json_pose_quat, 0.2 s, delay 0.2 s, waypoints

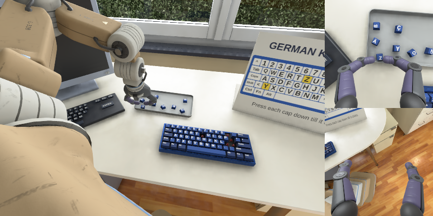R 316 -383 280, 60 13 -79, 8 -99 -11, 126, tips 0 -74 146, 0 74 147. L 339 452 25, 25 23 -94, 67 -75 0, 16, tips 0 17 130, 0 -16 131. Base. Head 46 46. Camera 80 58 481, 48 50 -72, 72 -69 0
{"right": {"position": [0.316, -0.383, 0.280], "rotation": [0.064, -0.946, -0.018, -0.318], "gripper": 0.126, "thumb": [0.000, -0.074, 0.146], "index": [0.000, 0.074, 0.147]}, "left": {"position": [0.339, 0.452, 0.025], "rotation": [0.063, -0.920, -0.351, -0.162], "gripper": 0.016, "thumb": [0.000, 0.017, 0.130], "index": [0.000, -0.016, 0.131]}, "base": [0.000, 0.000, 0.000], "head": [0.808, 0.802]}

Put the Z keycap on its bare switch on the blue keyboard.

{"left": {"position": [0.340, 0.451, 0.015], "rotation": [0.065, -0.915, -0.363, -0.161], "gripper": 0.017}, "base": [0.000, 0.000, -0.001]}
